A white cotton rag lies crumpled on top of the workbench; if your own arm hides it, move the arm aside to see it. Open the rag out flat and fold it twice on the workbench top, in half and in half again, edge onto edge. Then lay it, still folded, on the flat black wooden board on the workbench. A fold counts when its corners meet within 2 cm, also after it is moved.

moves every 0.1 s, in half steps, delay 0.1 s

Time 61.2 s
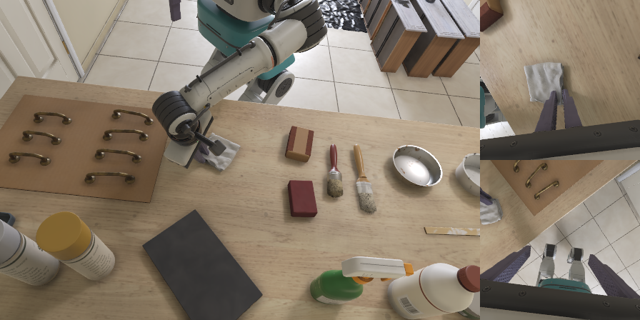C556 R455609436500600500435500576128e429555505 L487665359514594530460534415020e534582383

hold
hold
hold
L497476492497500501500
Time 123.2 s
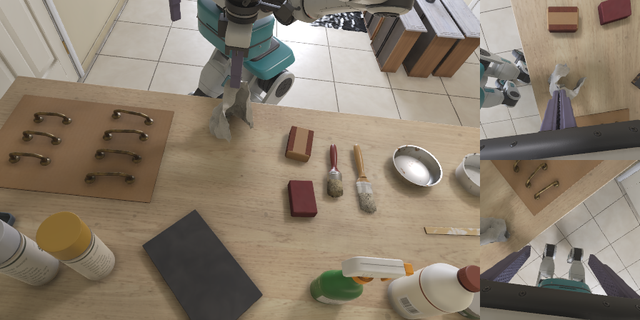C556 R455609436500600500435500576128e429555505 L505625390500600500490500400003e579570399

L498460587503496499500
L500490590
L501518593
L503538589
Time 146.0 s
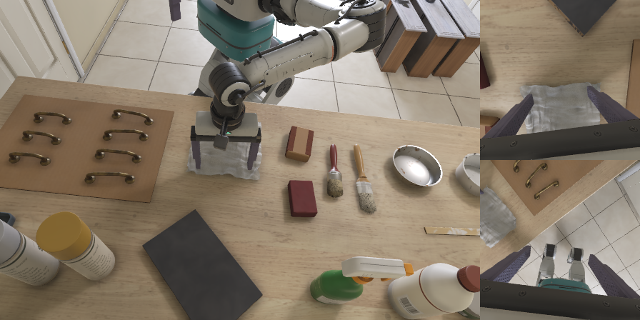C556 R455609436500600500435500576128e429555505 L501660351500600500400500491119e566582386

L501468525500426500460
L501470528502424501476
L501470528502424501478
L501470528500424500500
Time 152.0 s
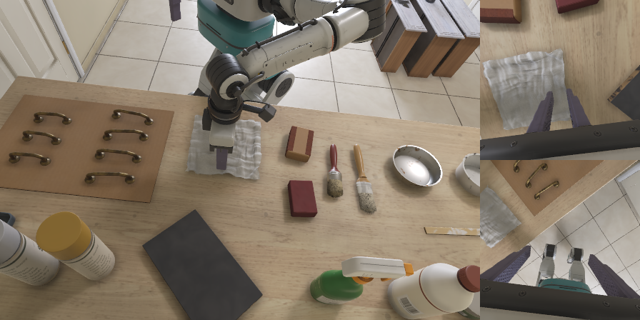C556 R455609436500600500435500576128e429555505 L499658349500600501493501400030e563578388

L500542491
L501532498
L500524500
L500520500
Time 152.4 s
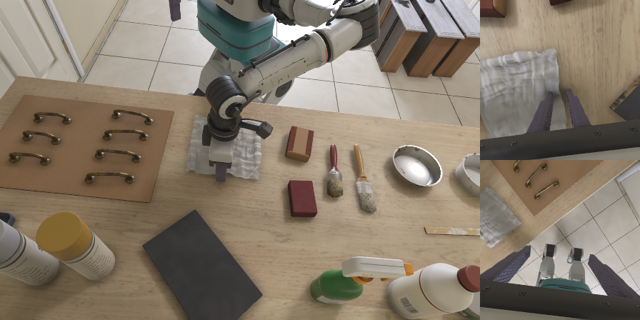C556 R455609436500600500435500576128e429555505 L499667347500600500493500400030e561581386

L498512499
L500508500500500500495
hold
hold
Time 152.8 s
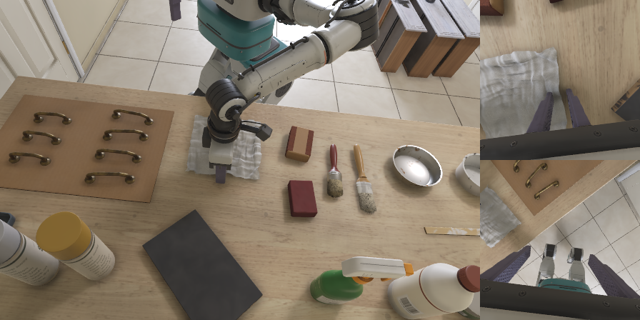C556 R455609436500600500435500576128e429555505 L499668347500600500493500400030e561581385

L500508500500498500496
L501508498500498500495
L501508498500500500495
L501508498500500500495
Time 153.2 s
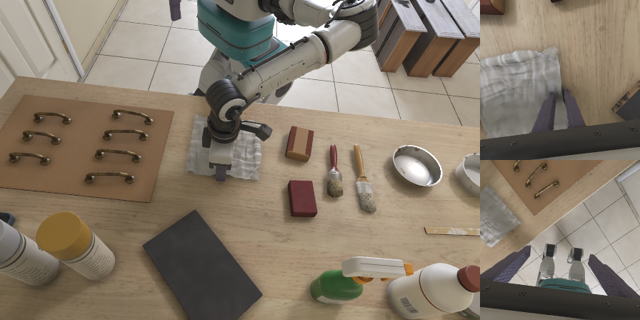C556 R455609436500600500435500576128e429555505 L499668347500600500493500400017e561581385

L501508498498500499495
hold
hold
L501508498500500500496
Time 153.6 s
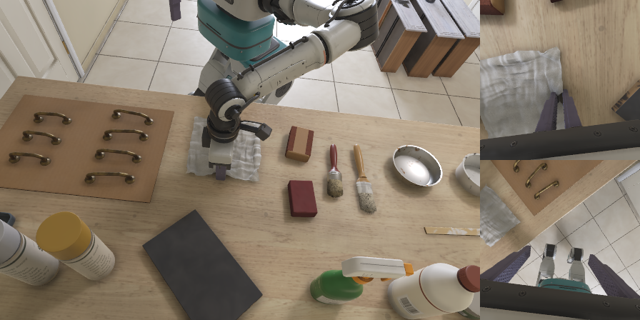C556 R455609436500600500435500576128e429555505 L499668347500600500493500400013e561581385

hold
L501508498500500500497
hold
hold
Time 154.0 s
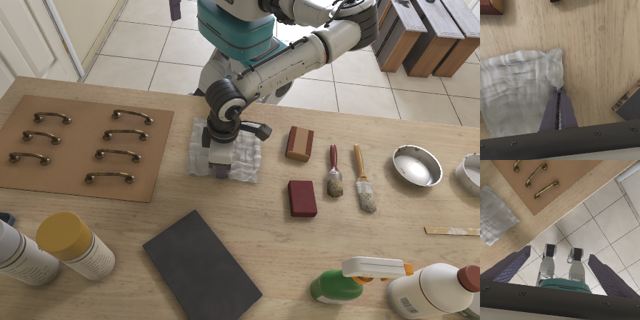C556 R455609436500600500435500576128e429555505 L499668347500600500493500400005e561581385

hold
hold
hold
L502488510498500499500
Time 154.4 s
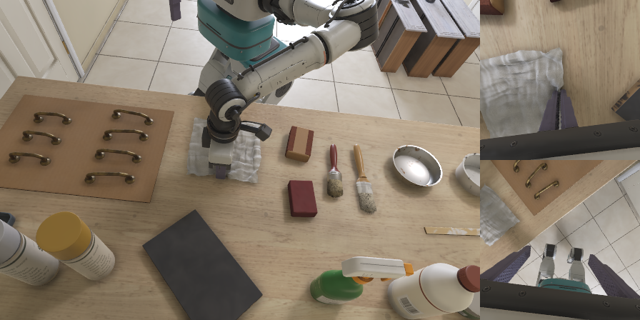C556 R455609436500600500435500576128e429555505 L499668347500600500493500400005e561581385

L504466522496500500500
L503450538488500501504
L503448551482500500500
L504458561478500500500
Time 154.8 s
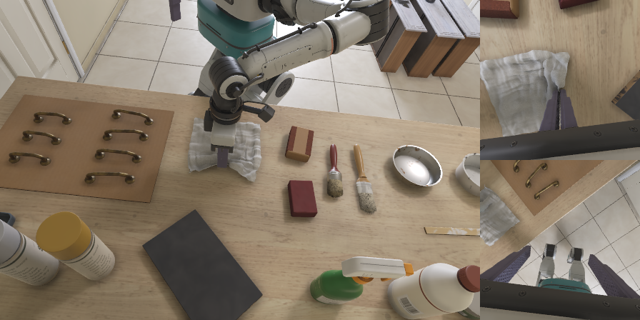C556 R455609436500600500435500576128e429555505 L500660354499600493493493400004e566579388

L505468568478500500500
L504480574479500501504
L505492577481500502500
L504502574486500502500
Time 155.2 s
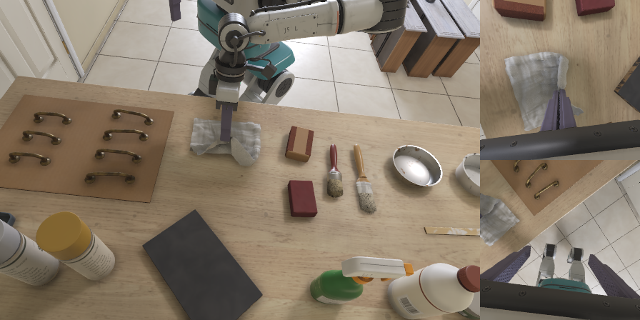C556 R455609436500600500435500576128e429555505 L501654369498597476493476403002e575576393

L504510570488500501500
L503516560491500500500
L503516547494500499500
L501510525
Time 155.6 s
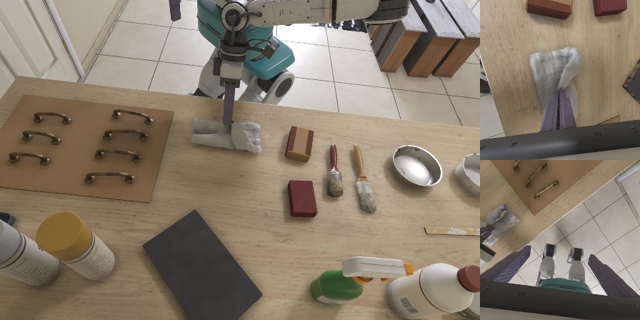C556 R455609436500600500435500576128e429555505 L502656383498594466493466406002e575573395

L500504509
hold
hold
hold
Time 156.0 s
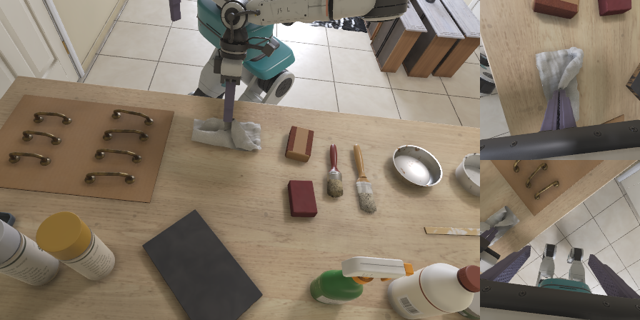C556 R455609436500600500435500576128e429555505 L502657385498594466493466406002e574571396

L498516512
L499534524
L500538522504500497500
L501532516506500497518
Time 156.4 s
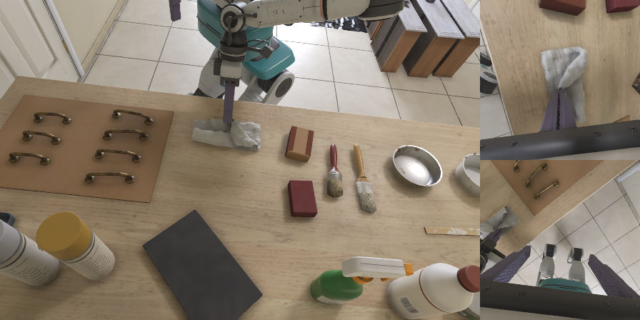C556 R455609436500600500435500576128e429555505 L502662389498594466493466406002e572570395

L500518509
hold
L500500500
hold
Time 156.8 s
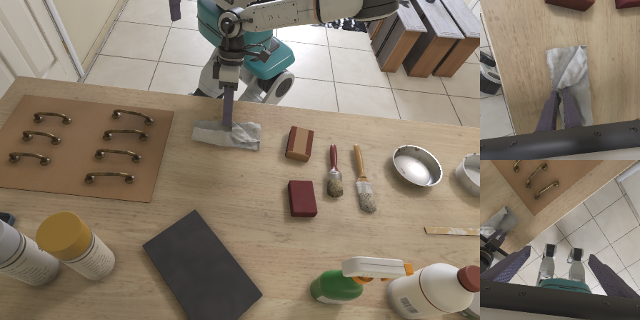C556 R455609436500600500435500576128e429555505 L502665390499595469493469405020e568570394

hold
hold
hold
L500476509502500501500
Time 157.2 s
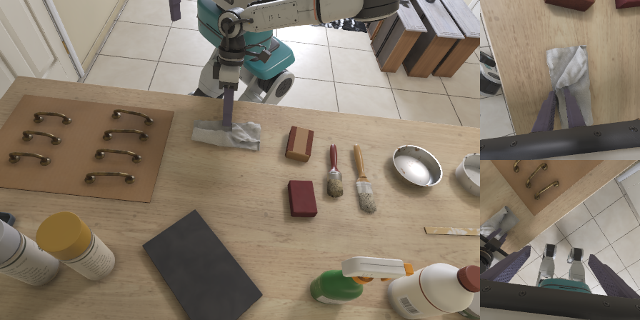C556 R455609436500600500435500576128e429555505 L502665390499595469493469405020e568570394

L502452514504504500504
L501452507506526497500
L500462496509552491508
L499472484513568489500e543548495
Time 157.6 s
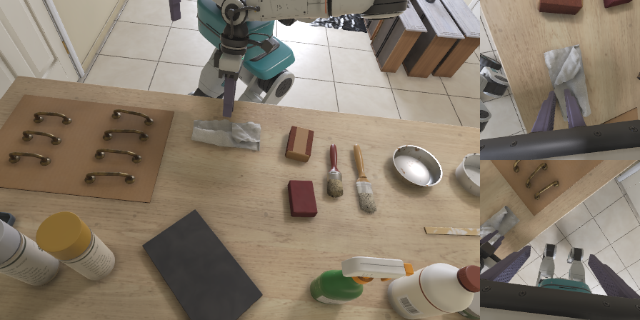C556 R455609436500600500435500576128e429555505 L502657392497596472479472406026e574571396

L499476479511574488505e533548492
L499478479511576488500e520534492
L499478479511576488504
L499478477509578487500
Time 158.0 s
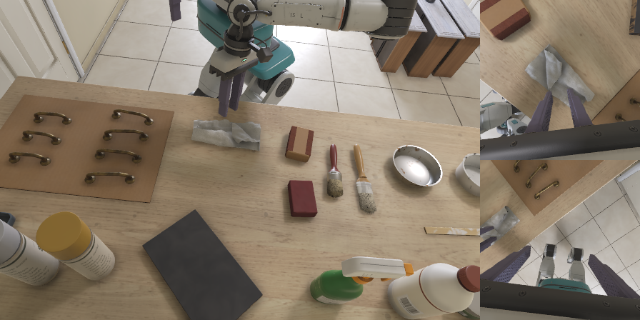C556 R455609436500600500435500576128e429555505 L502651387493599485430484430037e581580394

L499478477509578487505
L500476478511576488500
L499478479510572489500
L498482483506560492500
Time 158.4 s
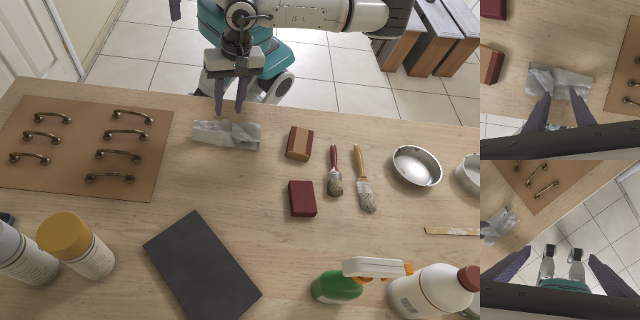C556 R455609436500600500435500576128e429555505 L502646382497600496402496480042e579580393

L499488488505544494500
L499494493504524497500
L499498497501506498503
L500500500
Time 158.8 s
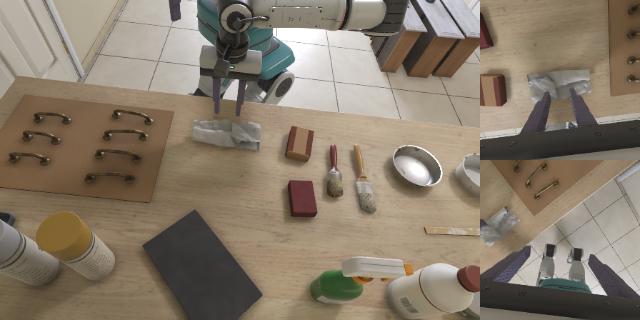C556 R455609436500600500435500576128e429555505 L501644380500600501400500507042e575577392

hold
hold
hold
hold
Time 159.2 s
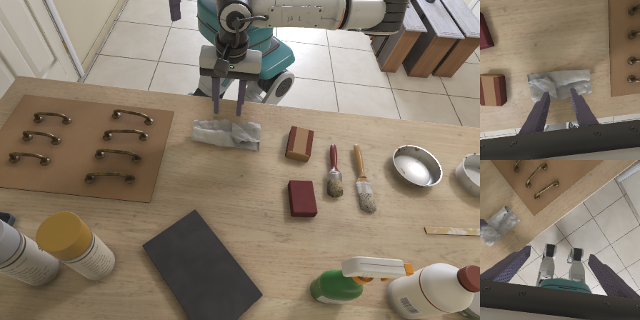C556 R455609436500600500435500576128e429555505 L501644380500600500400500507045e575577393

hold
L495504502500484500496
L490510506500464500490
L485516508499448502500
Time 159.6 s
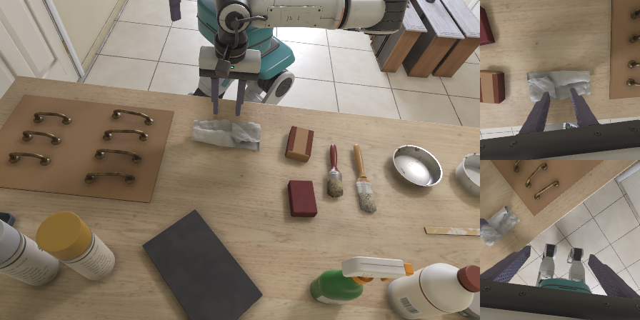C556 R455609436500600500435500576128e429555505 L501644381500600500400500498045e575577393

L481520510499436502485
L478522511499430502500
L478522511500430500494
L481522510500430500500
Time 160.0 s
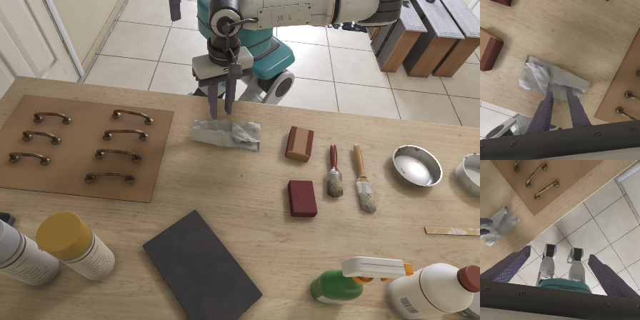C556 R455609436500600500435500576128e429555505 L496649383500600499413499451024e571573393

L481522510499428502495
L478522511499428502500
L478520511499428502494
L482522509499430502500
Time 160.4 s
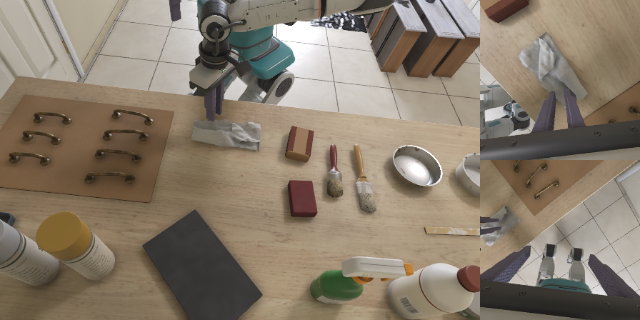C556 R455609436500600500435500576128e429555505 L492654385500600499451499413013e565567394

L485524508499434502500
L487536507499454502500
L490544506500476500500
L496544503502490501500
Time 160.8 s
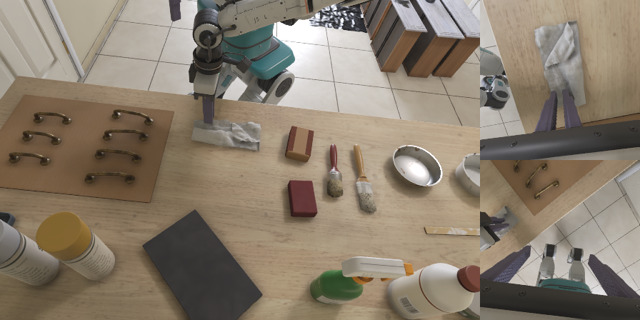C556 R455609436500600500435500576128e429555505 L489661387500600498490498401013e558564395

L500538500
L500530500
L498522499500500500515
L497512492
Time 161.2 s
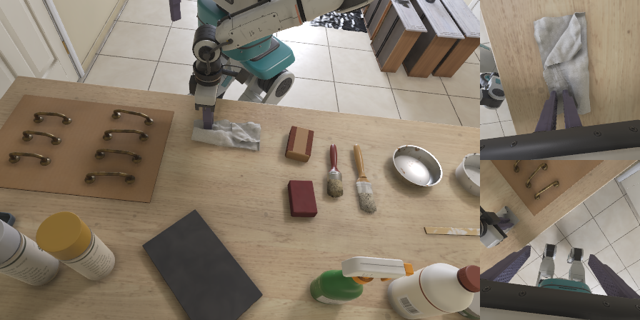C556 R455609436500600500435500576128e429555505 L488668387500600499493499400013e555566392

L499512484500500500532
L500512478
L502512483500500500533
L503512486
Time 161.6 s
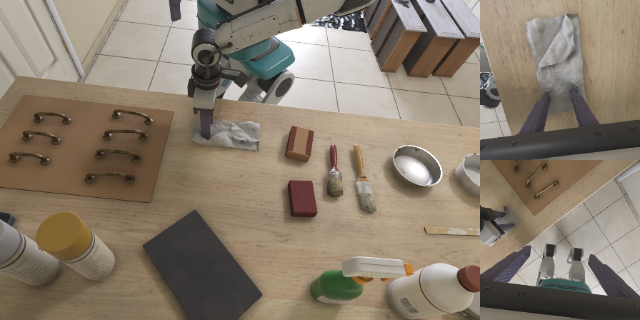C556 R455609436500600500435500576128e429555505 L488668384500600499493499400055e555567392

L502512483498500499517
L501512476
L502512483
L502510483496502498497
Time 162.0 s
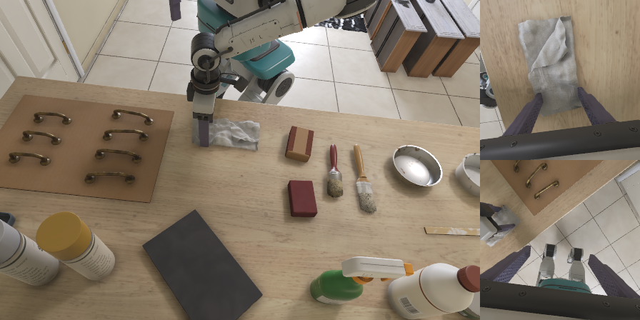C556 R455609436500600500435500576128e429555505 L488668381499600500493500400078e555568391

L503510490
L503510495496500500496
L503510495496500500509
hold
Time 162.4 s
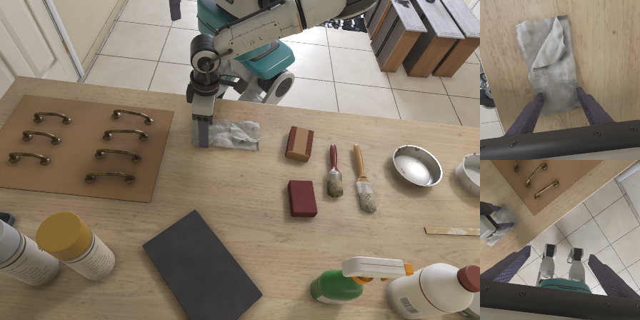C556 R455609436500600500435500576128e429555505 L487668380499600500493500400074e555568391

hold
hold
hold
hold
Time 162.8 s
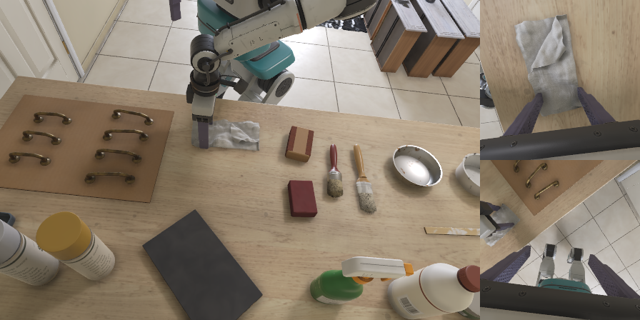C556 R455609436500600500435500576128e429555505 L487668380499600500493500400077e555568391

L505486496498500499500
L507462495498504499507
L510452494500530500500
L515458492500558500514
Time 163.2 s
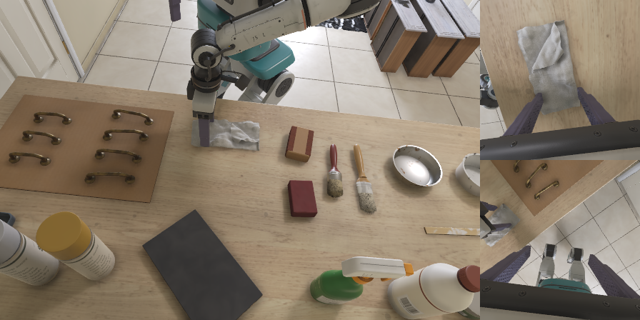C556 R455609436500600500435500576128e429555505 L488663379500600500488500401077e557568391

L519470490500572500500
L523474490498574499513
L523474490498574499500
L522474491501576498507
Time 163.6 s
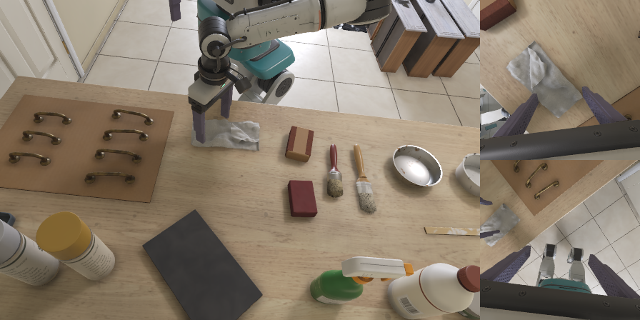C556 R455609436500600500435500576128e429555505 L493656377500600500439500421098e564571391

L523474490501576498500
L523474490500576500508
L523476490500576500500
L522476489500572500503
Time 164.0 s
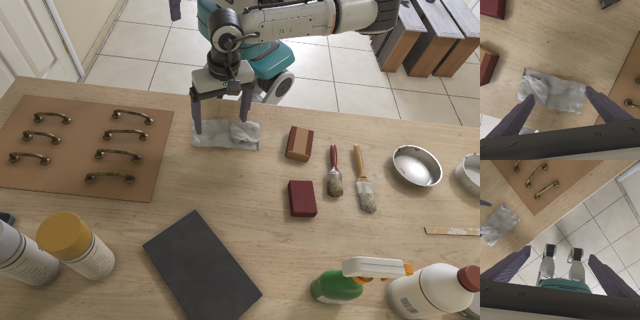C556 R455609436500600500435500576128e429555505 L498650375500600500405500468113e570576391

L518482491498558499500
L512488495498542499500
L505492498501522498500
L503498499
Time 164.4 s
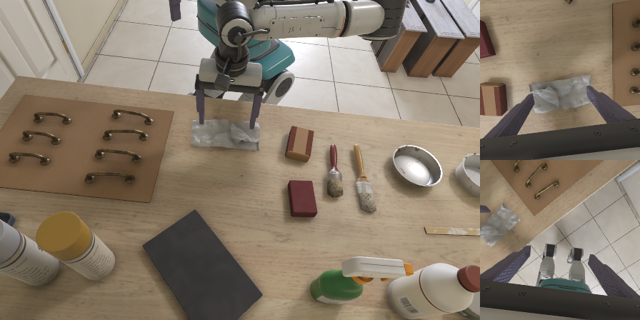C556 R455609436500600500435500576128e429555505 L501646373500600500400500507116e574579391

L500502500500500500500
hold
L501504498
L499526493500496500500
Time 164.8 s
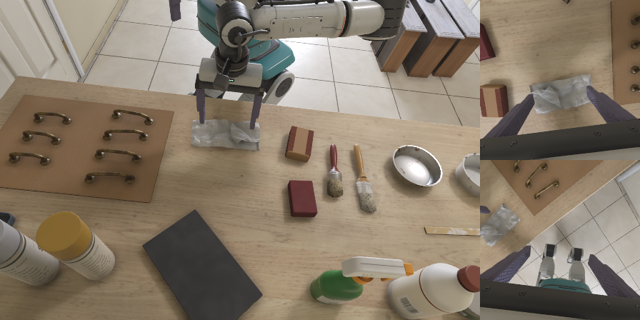C556 R455609436500600500435500576128e429555505 L502646373500600500400500508116e574579391

L498550487500494500500
L498568483500494500500
L497576485500494500500
L498566490
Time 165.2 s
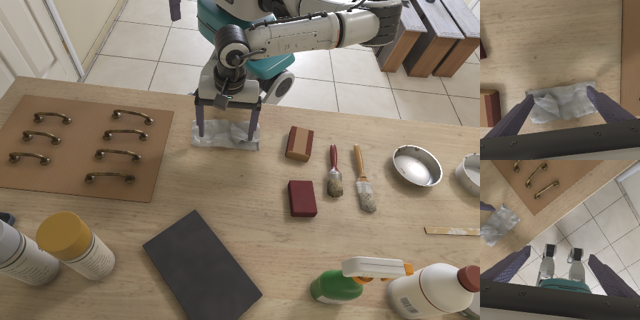C556 R455609436500600500435500576128e429555505 L501658370500600500400500504116e573581390

L499548497
L500534500
L500526500
hold
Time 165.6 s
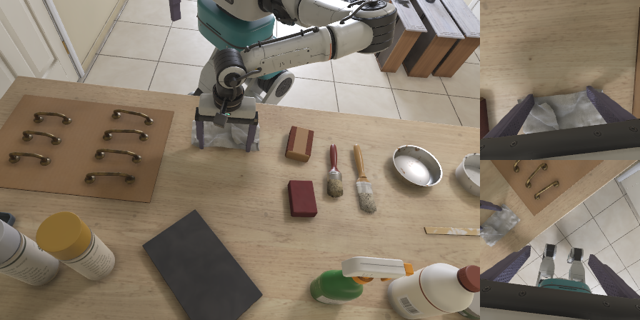C556 R455609436500600500435500576128e429555505 L501668369500600500400500503116e572584388

L500510500
hold
hold
L502510522
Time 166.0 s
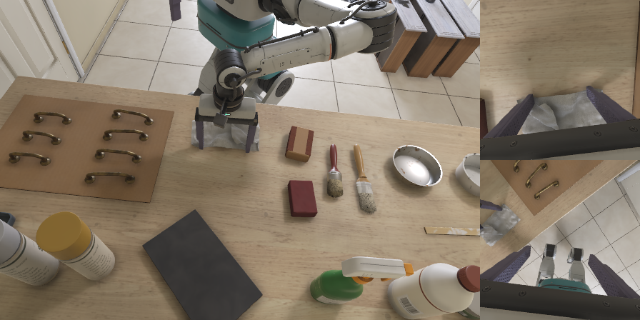C556 R455609436500600500435500576128e429555505 L501668369500600500400500503116e571584388

L504510545503500499500
L506510566504502500500
L507510578504502500500
L507510582505502498500
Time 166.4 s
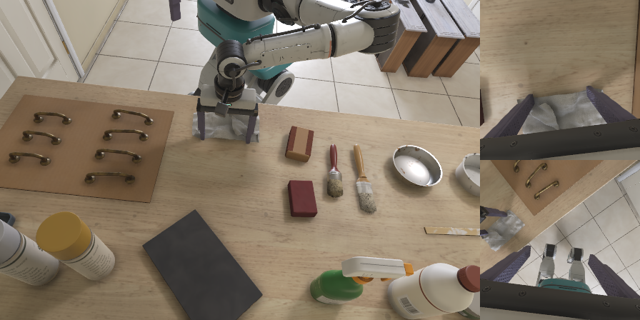C556 R455609436500600500435500576128e429555505 L501668379500600501400500504116e574584389

L509510583507502499500
L509510583507502499500
L509510583505502498500
L508508585505504498500
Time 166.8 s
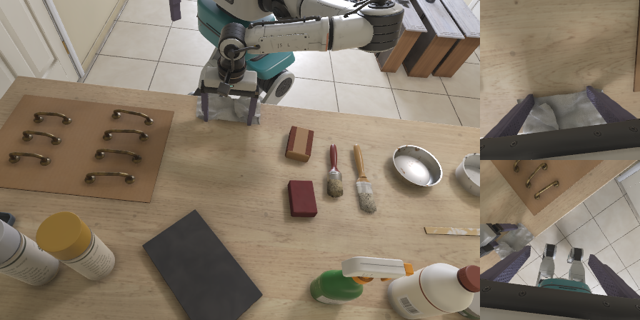C556 R455609436500600500435500576128e429555505 L502668396500600503400500505116e575584389

L509508583507504499500
L508508567
L506508550
L504508531504500500500
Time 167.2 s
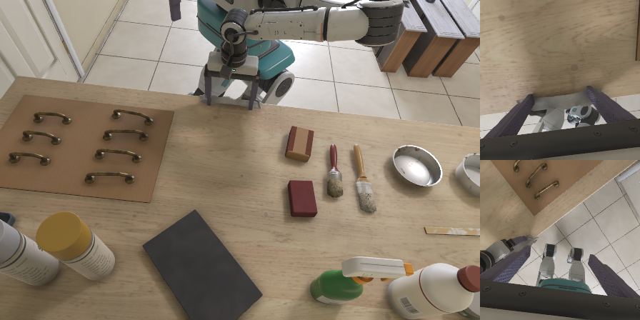C556 R455609436500600500435500576128e429555505 L504668411500600505400500507116e574581390

hold
hold
L501508503503500499500
hold
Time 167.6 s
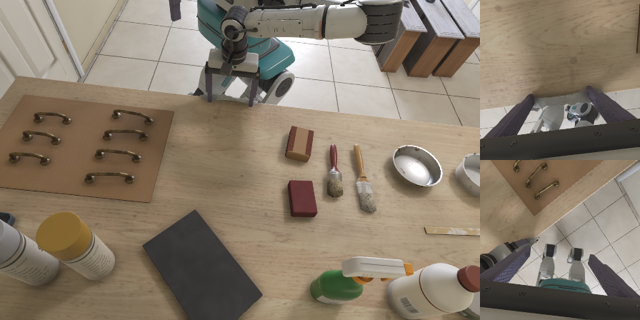C556 R455609436500600500435500576128e429555505 L504668414500600506400500507116e573580390

hold
hold
L501508480500500500500
L500508457498500499500e509522496
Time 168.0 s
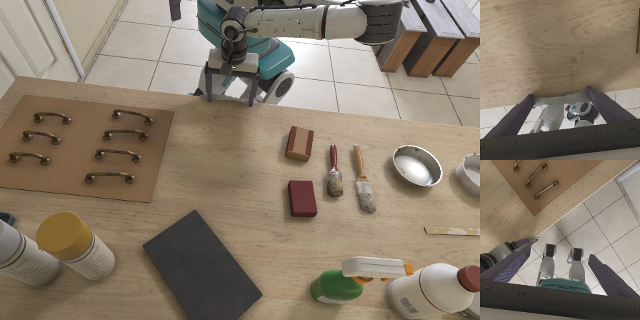C556 R455609436500600500435500576128e429555505 L504668414500600507400500507116e573580390

L497508436e509522496
L498508427496500500500
L499508420
L498508418496500500500
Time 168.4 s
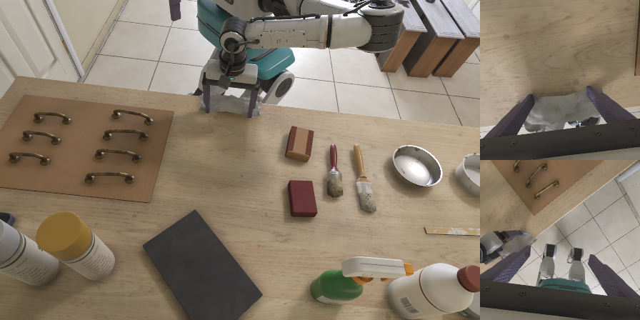C556 R455609436500600500435500576128e429555505 L503668400500600505400500507116e576584390

L498510418494500499500
L498510418
L497510419496500500500
L498510422494500499500
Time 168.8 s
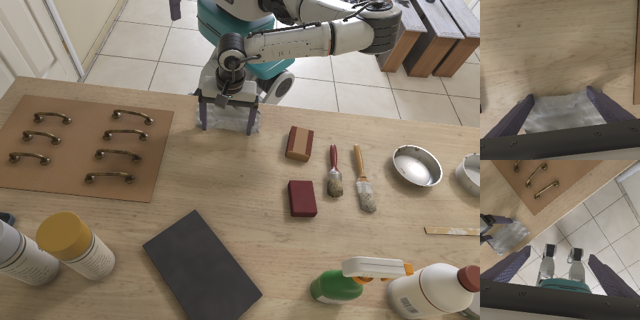C556 R455609436500600500435500576128e429555505 L502668383500600503400500507116e575585389

L498510434
L500510448496500500500
L502510470
hold
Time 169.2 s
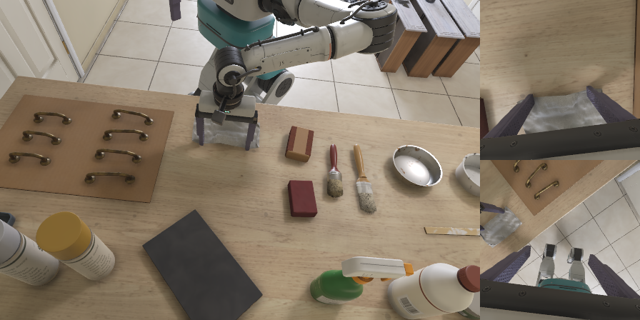C556 R455609436500600500435500576128e429555505 L501668371500600501400500507116e572584388

hold
hold
L502490496
L503466499498500499490
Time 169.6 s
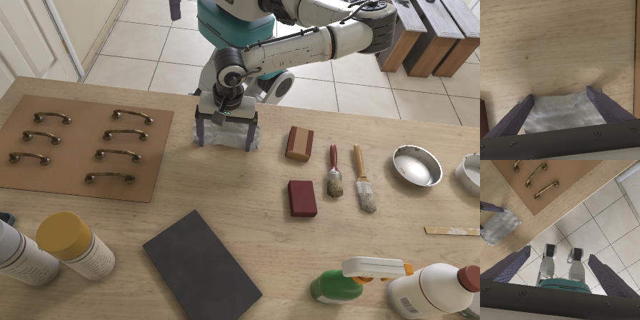C556 R455609436500600500435500576128e429555505 L501668371500600501400500507116e572584388

L500440513498500499490
L500426530500500500460
L503424538500500500460
L503430538500500500460
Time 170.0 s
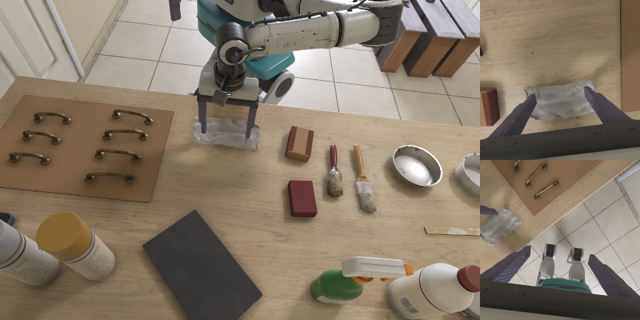C556 R455609436500600500435500576128e429555505 L501655375500600500400500507106e574581390

L501446532500500500460
L501462523501500498460
L501482512501500498475
hold
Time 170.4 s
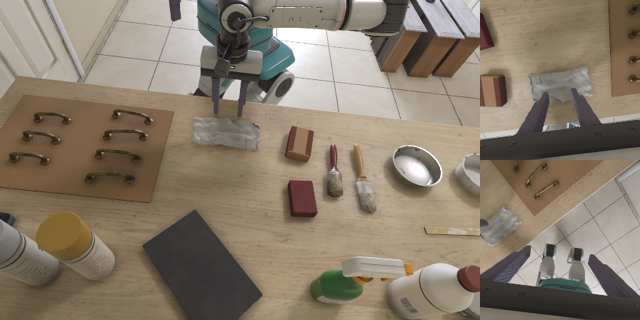C556 R455609436500600500435500576128e429555505 L502644381500600499400500507043e576578393

L500500500
hold
L503502499500498500494
L512512502500482500500
